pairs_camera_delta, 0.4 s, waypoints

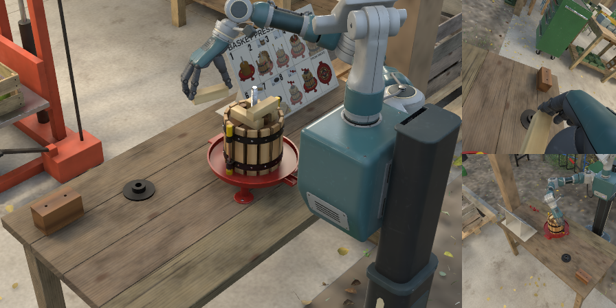R -57 -169 1819, 6 86 50, -90 26 -34, 96, tips 14 -11 123, 21 101 126, 4 100 125, -12 97 122, -28 98 106. Base. Camera 1258, 0 -80 -59

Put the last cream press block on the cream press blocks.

position x=+62 y=-37 z=+47 rotation rx=-0.3 ry=-12.4 rz=-10.1 grip=-14 thumb thumb_x=+1 thumb_y=+29 thumb_z=+4 index index_x=-1 index_y=-18 index_z=+4 middle middle_x=+0 middle_y=-10 middle_z=+0 ring ring_x=+0 ring_y=+0 ring_z=+0 little little_x=+0 little_y=+0 little_z=+0 | base forward=+0 left=+0 turn_left=+0.0
